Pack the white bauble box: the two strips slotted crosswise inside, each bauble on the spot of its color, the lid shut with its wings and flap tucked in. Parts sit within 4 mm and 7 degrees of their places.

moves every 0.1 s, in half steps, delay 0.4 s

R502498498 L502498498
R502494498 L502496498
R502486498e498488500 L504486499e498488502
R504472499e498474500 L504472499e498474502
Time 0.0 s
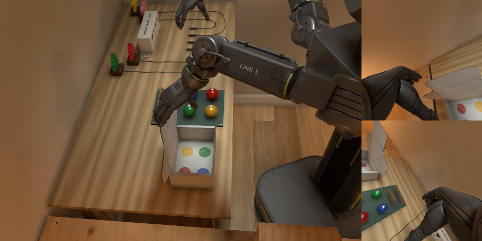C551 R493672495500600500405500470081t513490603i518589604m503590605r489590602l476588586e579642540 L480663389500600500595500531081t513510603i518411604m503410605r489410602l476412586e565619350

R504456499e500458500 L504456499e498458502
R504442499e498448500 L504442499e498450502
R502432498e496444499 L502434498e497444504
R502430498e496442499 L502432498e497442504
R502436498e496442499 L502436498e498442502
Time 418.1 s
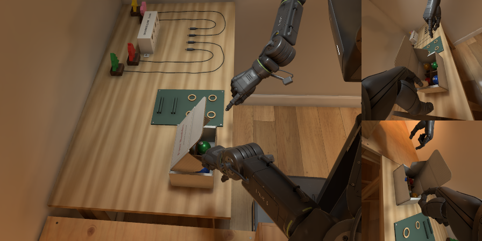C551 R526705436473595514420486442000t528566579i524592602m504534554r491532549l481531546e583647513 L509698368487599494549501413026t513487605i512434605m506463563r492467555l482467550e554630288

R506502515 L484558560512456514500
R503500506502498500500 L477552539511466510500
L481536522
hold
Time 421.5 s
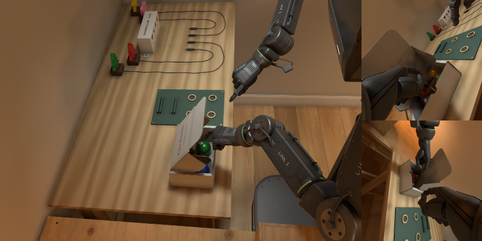C551 R528706445471594517426489433000t528566579i524592602m504534554r491532549l481531546e585641519 L506717397476597499587520454000t527435579i524408601m504466554r491468549l481469547e565663316

L466532526
L466530526
L469528524
L471526522
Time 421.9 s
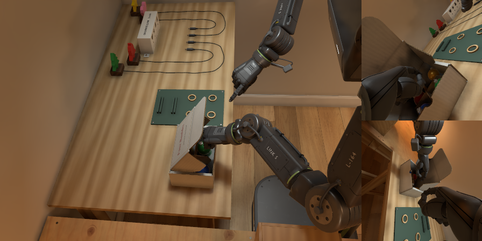C551 R528706445470594517426489433000t528566579i524592602m504534554r491532549l481531546e585641519 L500722401476597499588521458000t527435579i524408601m504466554r491468549l481468546e562666325

L480518513
hold
hold
hold
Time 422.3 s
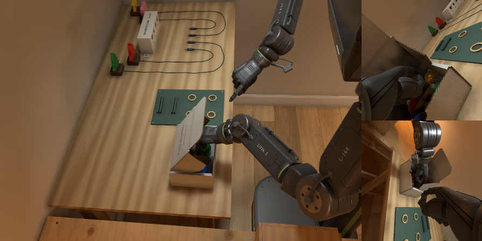C551 R528706445470594517426489433000t528566579i524592602m504534554r491532549l481531546e585641519 L494728406476597499588521458000t527435579i524408601m504466554r491468549l481468546e559668332

hold
L497502504
L493506507
L488510511
L488510511
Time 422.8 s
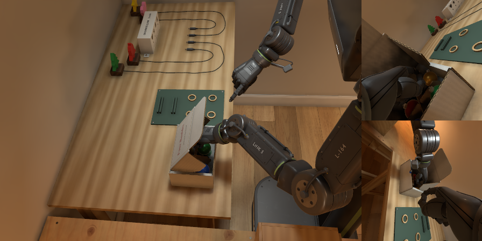C551 R528706445470594517426489433000t528566579i524592602m504534554r491532549l481531546e585641519 L493728406476597499588521458000t527435579i524408601m504466554r491468549l481468546e559668333

L489510509502500498500
L491510507
L495508507
L497506506
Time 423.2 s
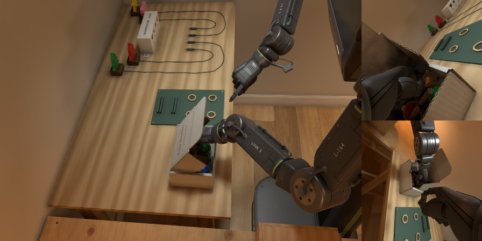C551 R528706445470594517426489433000t528566579i524592602m504534554r491532549l481531546e585641519 L491730408476597499588521458000t527435579i524408601m504466554r491468549l481468546e558668336

hold
L500502500
hold
hold
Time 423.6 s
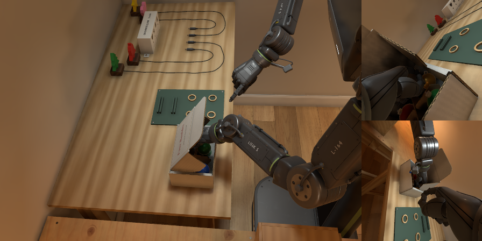C551 R528706445470594517426489433000t528566579i524592602m504534554r491532549l481531546e585641519 L490731410477597500588521458000t527435579i524408601m504466554r491468549l481468546e557668338

hold
L502500498
L502502498498500502500
hold
L503502496
L503500492
L506500487
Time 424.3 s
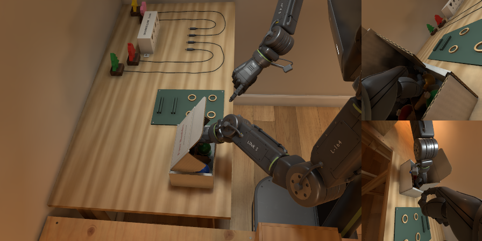C551 R528706445470594517426489433000t528566579i524592602m504534554r491532549l481531546e585641519 L490732410477597499588521458000t527435579i524408601m504466554r491468549l481468546e557668338

L507500481
L509500477e501494478
L509500475
L509498475
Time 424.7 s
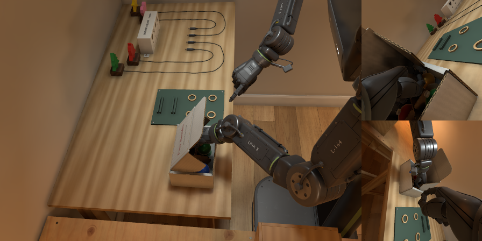C551 R528706445470594517426489433000t528566579i524592602m504534554r491532549l481531546e585641519 L490732409476597498588521458000t527435579i524408601m504466554r491468549l481468546e557668338

L509498475
L509498477
L509500479
L508500483
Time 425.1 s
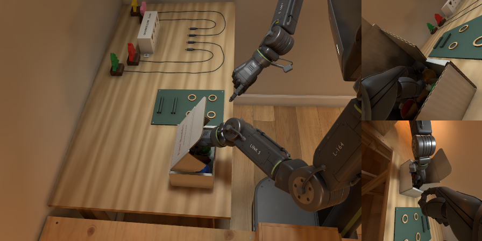C551 R528706445470594517426489433000t528566579i524592602m504534554r491532549l481531546e585641519 L491732405476597498588521458000t527435579i524408601m504466554r491468549l481468546e557668335

hold
hold
hold
hold
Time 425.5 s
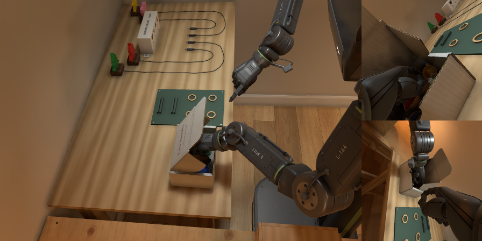C551 R528706445470594517426489433000t528566579i524592602m504534554r491532549l481531546e585641519 L492732402476597499588521458000t527435579i524408601m504466554r491468549l481468546e559667331

L497496504502500500500
L494494511502500498500
L491492521
L490494529
L489496533
L491498533
